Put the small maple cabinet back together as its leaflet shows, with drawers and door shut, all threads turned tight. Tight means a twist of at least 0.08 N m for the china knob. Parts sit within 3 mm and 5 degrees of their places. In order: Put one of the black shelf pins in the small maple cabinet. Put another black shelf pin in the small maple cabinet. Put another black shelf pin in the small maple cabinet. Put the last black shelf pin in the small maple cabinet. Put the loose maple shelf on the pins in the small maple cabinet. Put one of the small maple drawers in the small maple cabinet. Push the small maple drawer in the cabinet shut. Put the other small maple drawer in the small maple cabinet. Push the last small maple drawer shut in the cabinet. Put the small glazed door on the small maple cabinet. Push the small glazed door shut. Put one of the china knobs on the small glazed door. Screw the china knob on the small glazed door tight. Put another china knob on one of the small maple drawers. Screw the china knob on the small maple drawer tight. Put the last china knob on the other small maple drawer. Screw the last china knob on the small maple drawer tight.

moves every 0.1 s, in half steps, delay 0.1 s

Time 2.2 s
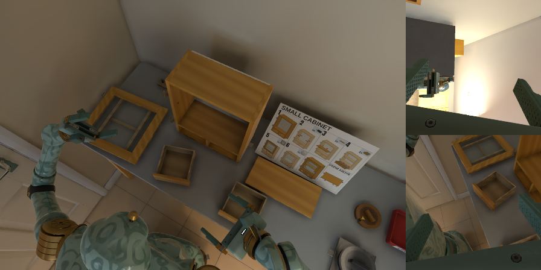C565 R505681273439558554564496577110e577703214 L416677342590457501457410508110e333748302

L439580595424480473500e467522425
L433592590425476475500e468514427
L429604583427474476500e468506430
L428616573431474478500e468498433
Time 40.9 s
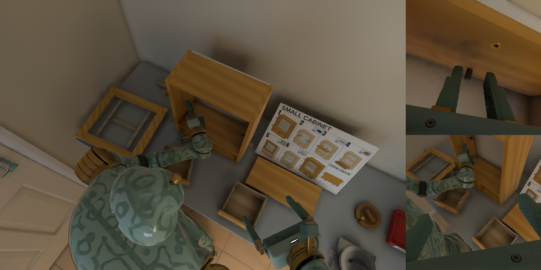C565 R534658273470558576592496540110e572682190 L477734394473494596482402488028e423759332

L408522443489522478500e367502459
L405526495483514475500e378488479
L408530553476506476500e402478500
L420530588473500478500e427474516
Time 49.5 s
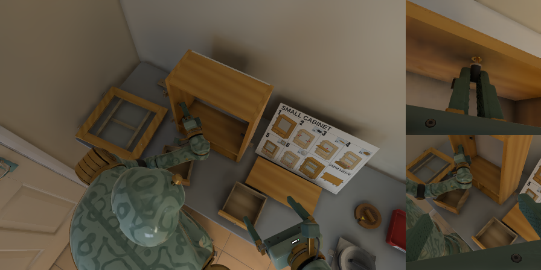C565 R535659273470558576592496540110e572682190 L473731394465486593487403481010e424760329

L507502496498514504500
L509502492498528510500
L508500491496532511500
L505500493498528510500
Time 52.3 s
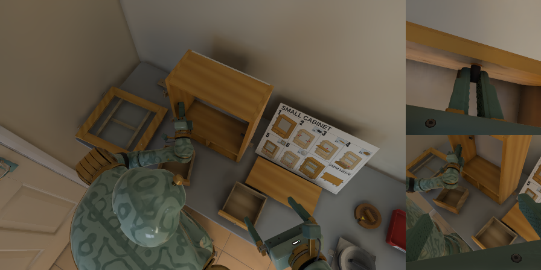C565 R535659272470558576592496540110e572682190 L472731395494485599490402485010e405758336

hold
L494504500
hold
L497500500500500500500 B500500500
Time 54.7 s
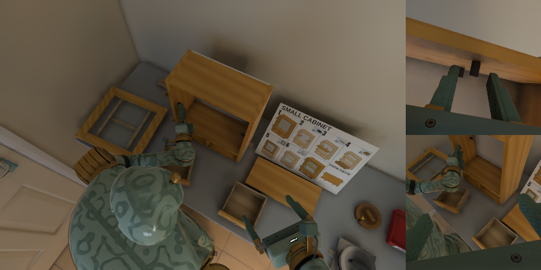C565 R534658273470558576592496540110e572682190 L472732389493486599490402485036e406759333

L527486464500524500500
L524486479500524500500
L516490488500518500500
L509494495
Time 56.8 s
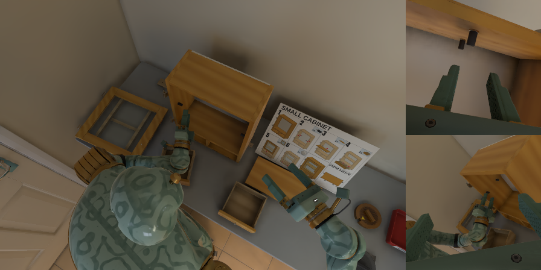C565 R548666301446512583574553541110e573700196 L478729382511486598487402487036e403758333

R585582548501532560500e477556488
R592600539499538559500e470556481
R593616525496542556500e466552476
R593634512493544553500e462546472
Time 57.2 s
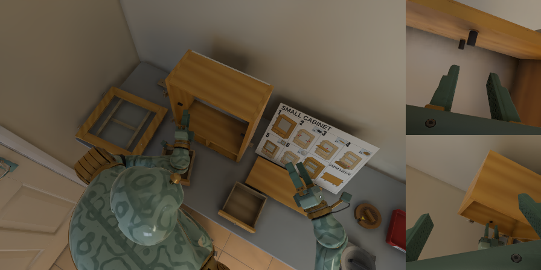C565 R567685311468491594551582525110e568713194 L478729382511486598487402487036e403758334

R585644495488546547500e461538470
R575650480484546543500e460534469
R563648469483542539500e460528469
R551640458484540533500e464518471
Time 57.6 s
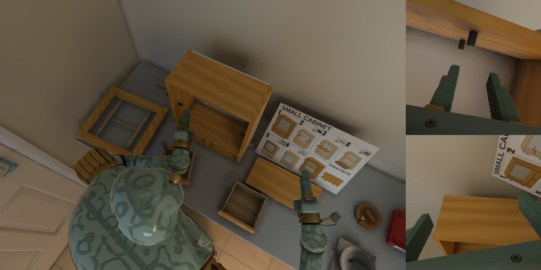C565 R586717310504494600522597505110e559722188 L478729382511486598487402487036e403759334

R539626453484536527500
R529612451483530523500
R519588457486524517500
R511566467489518512500
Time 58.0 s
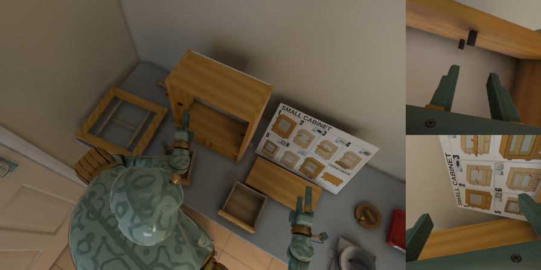C565 R594743300528509596501599490110e551726182 L478729382511486598487402487036e403758334

R506540476492512507500
R504518489
hold
R498498501
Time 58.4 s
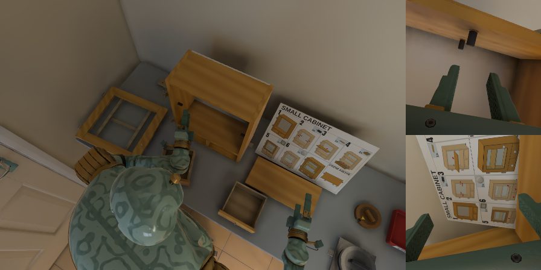C565 R595751296534515593496599486110e548727180 L478729382511486598487402487036e403758334

hold
hold
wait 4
B499500501
B493497506
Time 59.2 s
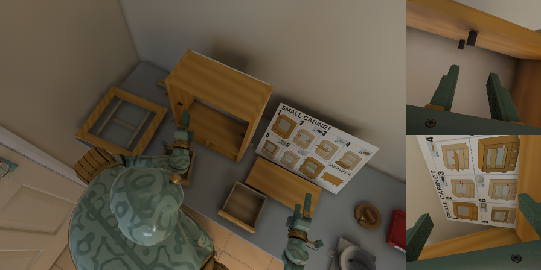C565 R595751296534515593496599486110e549727180 L478729382511486598487402487036e403758334

R497498500 B484492516
B474487525
B465482533
R499498496 B460480537
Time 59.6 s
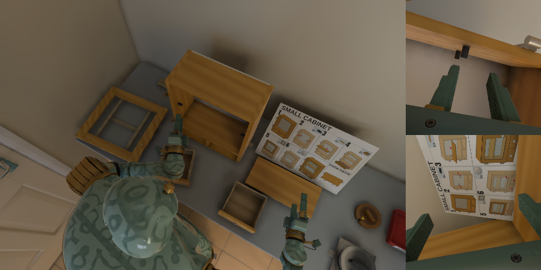C565 R590751296529515595497599486110e550727177 L468729375506486599488402487036e397758324

B459479539
B462480537
B467483532
B474488524
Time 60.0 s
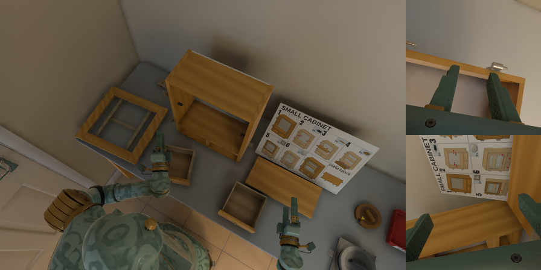C565 R580751292518514597499599486110e554727170 L450729357494486599490402485036e385758299

B484492515
hold
hold
hold
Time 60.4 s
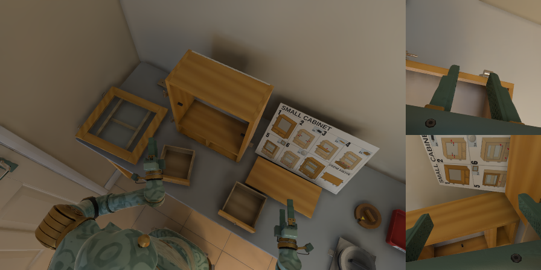C565 R577751291514514598499599485110e556727168 L445729351491486599490402485036e381758288

hold
hold
hold
hold
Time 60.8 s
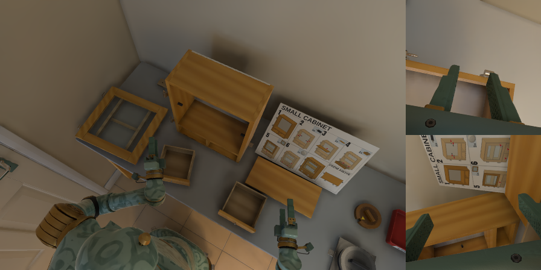C565 R577751291514515598499599485110e556727168 L445729351491486599490402485036e381758288

hold
hold
R502522506498498504476 L501508513488506492500
R505548512497498508500 L502518530476512481500
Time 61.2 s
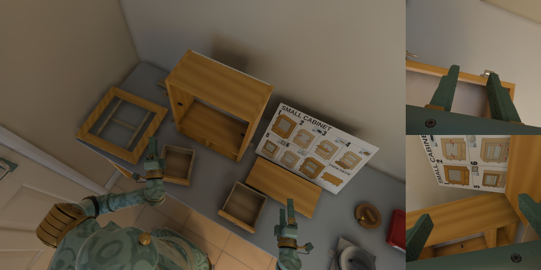C565 R577751291514515598499599485105e556727168 L445730351491487599489402486036e381758288

R504564517496498511500 L504526541464518473500
R506572519495496512500 L505530546457522469500
R506568516495496512500 L505530549456524467500e485490516
R505558515496498511500 L505530549454524466500e480486526
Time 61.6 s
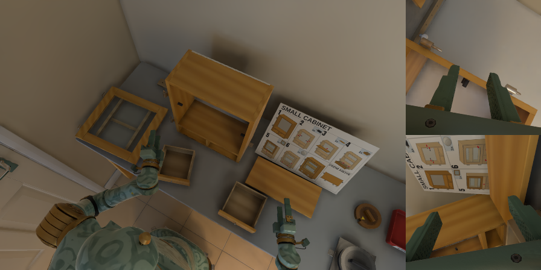C565 R579766296510519598491598482086e554734174 L446736361506516599469406517036e380758288

R502546511497498508500 L507530547453524464500
R502534509497498505500 L510530545453526464500
R501518504 L507526542451526465500
R500506500498500501500 L500520537451524465500
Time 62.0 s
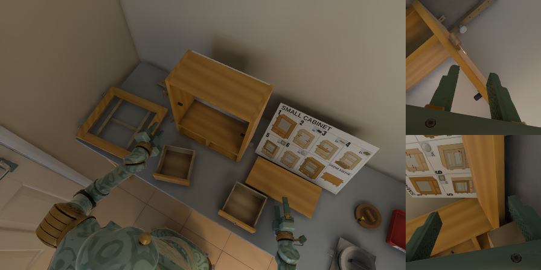C565 R579775298507521598486597480086e551740180 L448743372531543585454429553036e376755294

L484506527450522467500
L465488512450520470500
L440464489452518473500
L421442470455514478500
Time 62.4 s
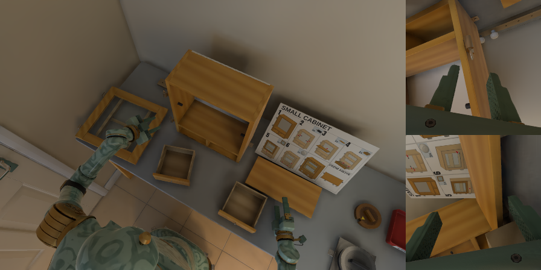C565 R579775298507521597485597480086e552740180 L443743377555559559451466580036e366746303

L411432458457510484500
L411432455461508486500
L414432456464508486500
L418436457465508488500
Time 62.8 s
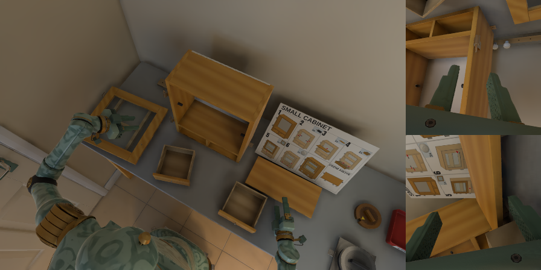C565 R579775298507521597485597480086e552740180 L423728368567565536455498589036e345729304

L427444462468508491500e460454484
L440452467475508493500
L455464476479506494500
L466474482483504496500
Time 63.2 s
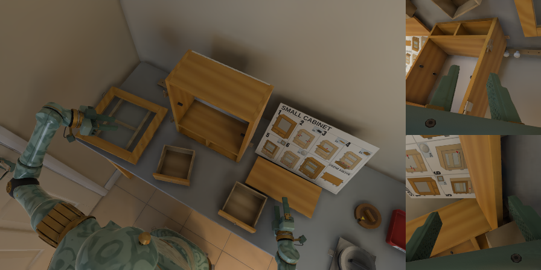C565 R579775298507521597485597480086e552740180 L408716361574565518460520589036e335719300

L481488490
L492498497
hold
L500502500
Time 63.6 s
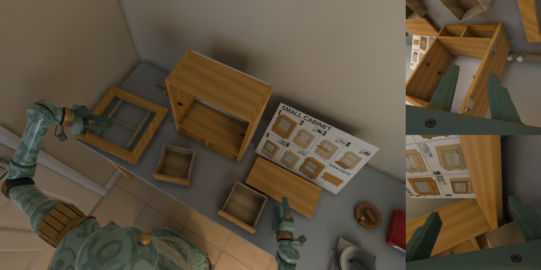C565 R579775298507521597485597480086e552740180 L405714359575565514461525589036e333716299

hold
hold
R502500499
hold
hold
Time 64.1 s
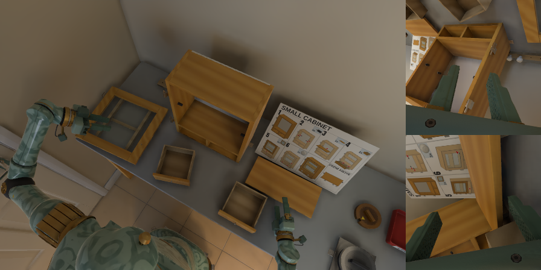C565 R579775298507521597485597480086e552740180 L405714359574565514461525589036e333716299

hold
R499508517
R500516534
R501514541
R501508541
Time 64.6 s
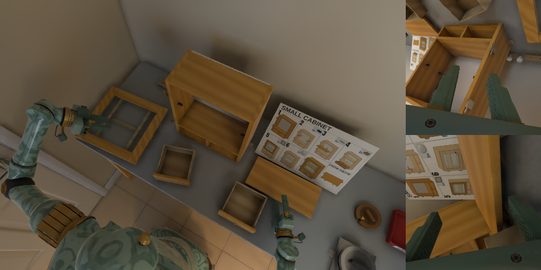C565 R579777302507521597485597480086e551741184 L405714359574565514461525589036e333716299

R502504536
R502502530
R502500517
hold
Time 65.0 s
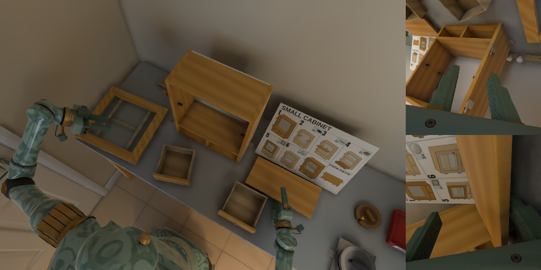C565 R580778310507521598485597480086e552743192 L405714359574565514461525589036e333716299

hold
hold
R499500498500500500460
R500500500500500500460
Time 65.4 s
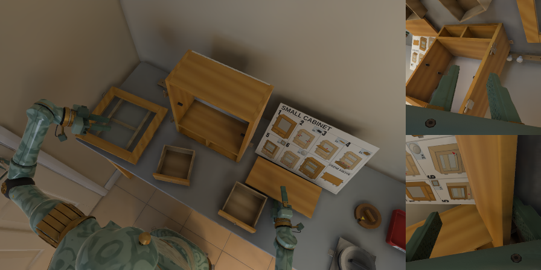C565 R580778311507521597485597480086e552743192 L405714359574565514461525589036e333716299

R500498500500500500460
R500498500500500500460
R500498500500500500460
hold
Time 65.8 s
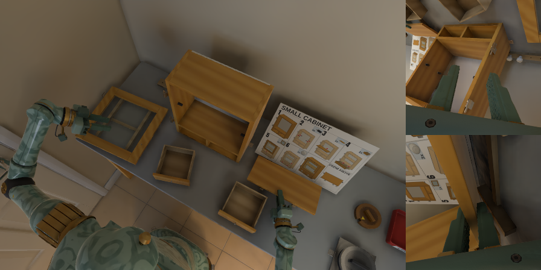C565 R580779311507521597485597480012e552743192 L405714359574565514461525589036e333716299

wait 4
R499494498
R500466500
R497436497
R481418482506500500500
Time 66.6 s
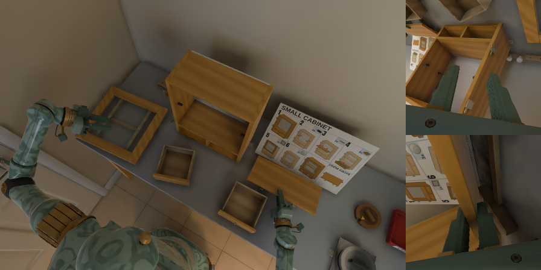C565 R580776311507523597484596479012e555740191 L405714359574565514461525589036e333716299

R461416465508498501500
R441434451511498501500
R426456440514498501500
R423472432515498502500
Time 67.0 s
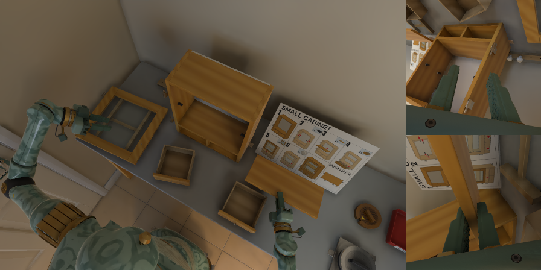C565 R572760303507519598483597482012e559731179 L405714359574565514461525589036e333716299

R420478432515498502500
R417476445514500501500
R411468461514500501500
R408462492513500502500
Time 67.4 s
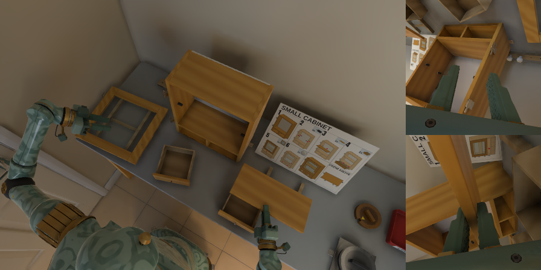C565 R555755289506510599482598491012e544736163 L405714359574565514461525589036e333716299

R409458521511500501500
R415454542508500501500
R422454554508500501500
R424454558508498501500
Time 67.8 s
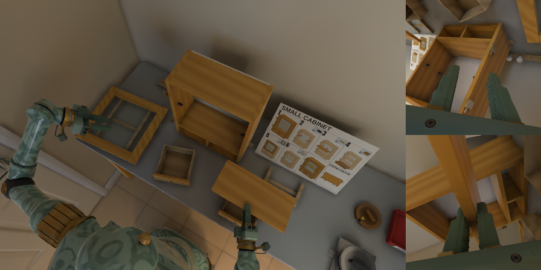C565 R536747292508503600480598498012e539741165 L405714359574565514461525589036e333716299

R423452561508498501500
R423452561508500501500
R423454561
R422452563507500502500e465542597
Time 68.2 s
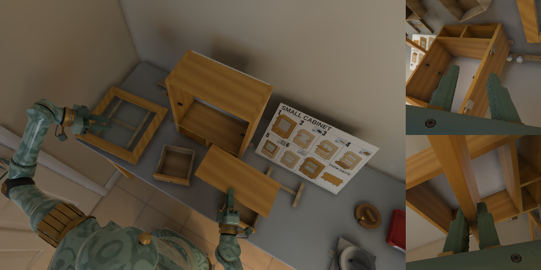C565 R519737305508499600479598503012e538750182 L405714359574565514461525589036e333716299

R422452563508500501500e453538599
R423454561508498501500
R423454561508498501500
R426454561508500501500
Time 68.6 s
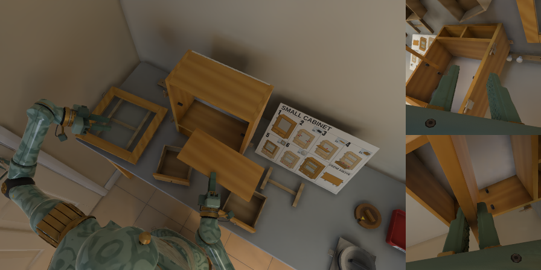C565 R503727318509496600477597506012e528759203 L405714359574565514461525589036e333716299

R426456559
R432460553506500500500
R440462547507500502500
R453470538506500500500
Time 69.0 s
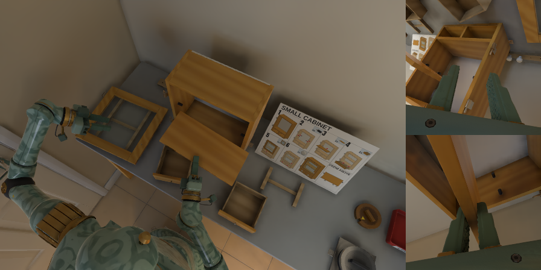C565 R487718331509492599477597510012e513761222 L405714359574565514461525589036e333716299

R465478527504500499500
R481486514
hold
R500498500
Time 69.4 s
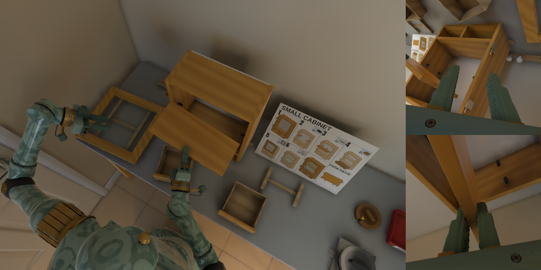C565 R479714337510490599476596512012e505759230 L405714359574565514461525589036e333716299

R502498499503500500500
hold
hold
R500492503504502499500
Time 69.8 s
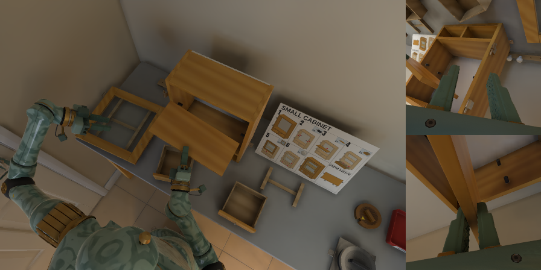C565 R479714337510490599476596512012e505759230 L405714359574565514461525589036e333716299

R499488508507502499500
R505490515
R511494519
R517498525
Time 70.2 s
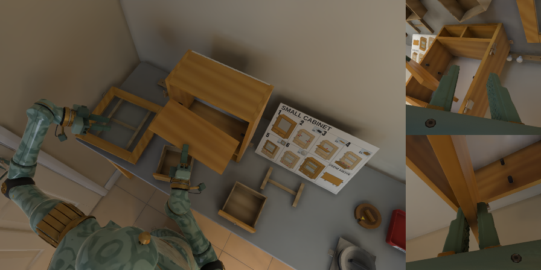C565 R479712339510488599476596515012e504759231 L405714359574565514461525589036e333716299

R520498533
R525498541
R528500547500500497500
R531504550499500496500
